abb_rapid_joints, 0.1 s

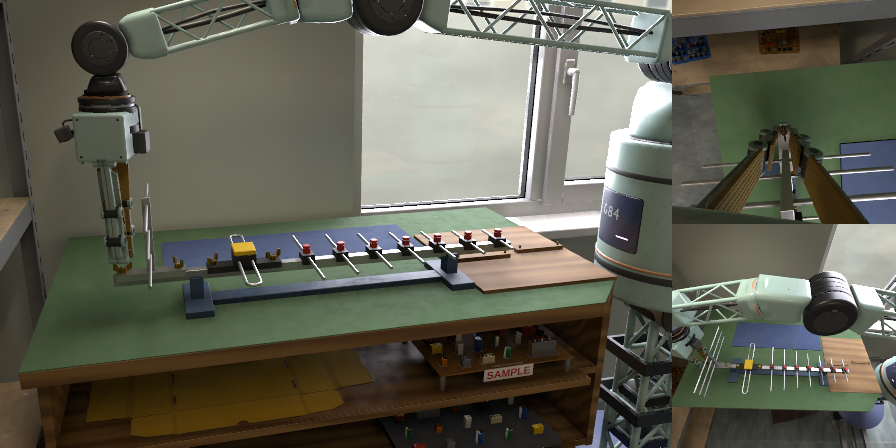R joints 0 79 27 0 75 12, 1142 1 919, 0 0 -100, -20 -98 0, 22. Torso joints 223. Base. Camera 1039 1135 1293, -23 -93 -29, -97 24 0
MoveAbsJ [0.0,78.5,26.5,0.1,74.8,11.5], vmax, fine, tool0;
g_MoveTo 22.0;
Set_torso [222.5];
Set_base [0.0,0.0,0.0];

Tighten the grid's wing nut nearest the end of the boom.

MoveAbsJ [0.0,78.6,26.9,0.1,74.3,5.1], vmax, fine, tool0;
Set_base [0.0,0.1,0.0];
